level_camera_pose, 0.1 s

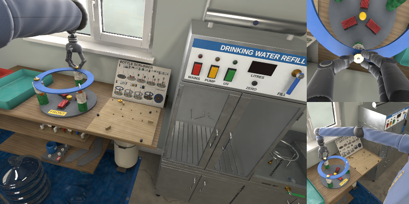R -507 542 1158, 0 100 -1, -100 0 4, 17, tips 0 -21 177, 15 18 178, -15 19 177. Base. Camera 760, 7 57 82, 99 -11 0
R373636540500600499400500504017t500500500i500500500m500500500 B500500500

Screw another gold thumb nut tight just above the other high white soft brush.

R372636540501600499410501543002t500510497i500496498m500495498
